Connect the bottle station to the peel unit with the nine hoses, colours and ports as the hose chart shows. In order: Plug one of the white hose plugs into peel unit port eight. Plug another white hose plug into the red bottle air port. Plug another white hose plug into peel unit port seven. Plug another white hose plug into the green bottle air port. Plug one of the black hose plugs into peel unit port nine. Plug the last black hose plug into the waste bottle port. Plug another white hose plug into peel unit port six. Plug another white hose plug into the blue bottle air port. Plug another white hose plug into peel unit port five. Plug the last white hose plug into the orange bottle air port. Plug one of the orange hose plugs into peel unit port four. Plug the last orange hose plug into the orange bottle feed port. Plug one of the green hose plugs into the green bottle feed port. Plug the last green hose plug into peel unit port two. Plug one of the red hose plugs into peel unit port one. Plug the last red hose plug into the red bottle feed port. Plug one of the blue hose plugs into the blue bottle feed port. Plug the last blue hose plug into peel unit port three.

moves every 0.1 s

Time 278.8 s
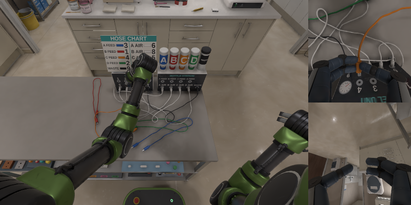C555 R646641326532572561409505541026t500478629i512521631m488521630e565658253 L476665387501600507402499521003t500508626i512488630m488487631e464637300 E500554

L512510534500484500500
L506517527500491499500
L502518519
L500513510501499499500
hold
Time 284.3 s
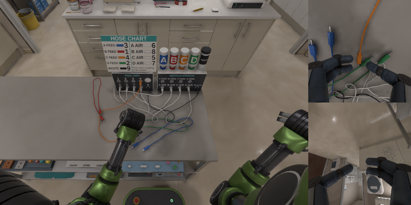C555 R646641326532572561409505541026t500478629i512521631m488521630e566658253 L472685336507600506434500575026t500522630i512479630m488479631e446659246 E500554

L494507492501500500500t500497499i500502500m500502500
L493513492t500491495i500507497m500507497
L494516494t500498499i500502499m500502499
L496516496t500492496i500506497m500507497
L498512498t500502503i500500502m500500502
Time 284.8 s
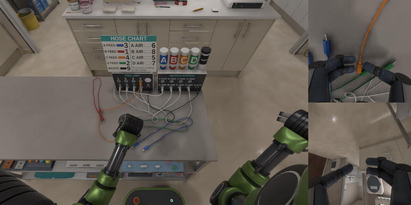C555 R646641326532572561409505541026t500478629i512521631m488521630e566658253 L470690334507599507434500575015t500516627i512484629m488484629e444659241 E500554

L501507501t500497500i500502500m500502500
L504503504t500504503i500498502m500498502
L506500505i500499501
L506500505
L504500503
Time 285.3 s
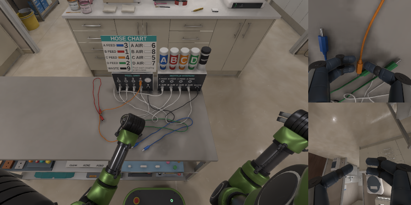C555 R646641326532572561409505541026t500478629i512521631m488521630e566658253 L472692335507600507434500575017t500517629i512484630m488484630e444659242 E500554

L502501501
hold
hold
hold
Lt500496500i500504500m500504500
